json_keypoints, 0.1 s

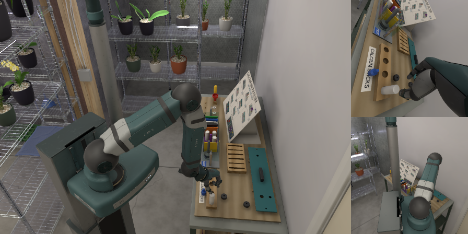R 278 392 129, 28 -3 -96, 16 99 2, 21, tips 15 21 125, 16 72 126, 6 43 74. Base. Camera 678 -343 1236, -50 59 -63, 78 63 -3
{"arm": {"points": [244.4, 395.3, 244.8, 274.3, 372.0, 129.1, 280.9, 412.4, 129.9], "thumb": [15.4, 21.5, 124.9], "index": [15.5, 71.8, 125.8], "middle": [6.4, 43.1, 74.1]}, "base": [0.0, 0.0, 0.000]}

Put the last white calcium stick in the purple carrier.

{"arm": {"points": [243.4, 391.0, 239.4, 273.8, 368.1, 123.8, 280.8, 408.4, 124.9], "thumb": [15.6, 21.4, 124.9], "middle": [6.4, 43.1, 74.2]}}
